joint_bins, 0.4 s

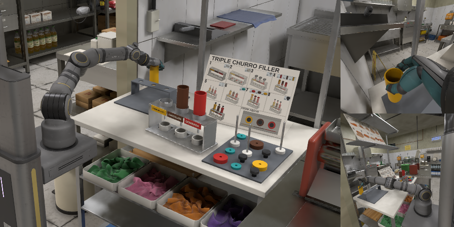R joints -34 66 -63 54 61 28 53, 770 74 128, 58 44 -68, 60 -80 0, 41, tips 13 13 104, 18 66 105, 3 67 105. Torso joints 503. Base. Camera -1021 -1308 890, 74 53 -41, 59 -81 3

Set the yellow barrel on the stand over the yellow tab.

118 61 138 203 147 124 38 83 128 128 128 128 128 128 128 128 128 128 128 128 128
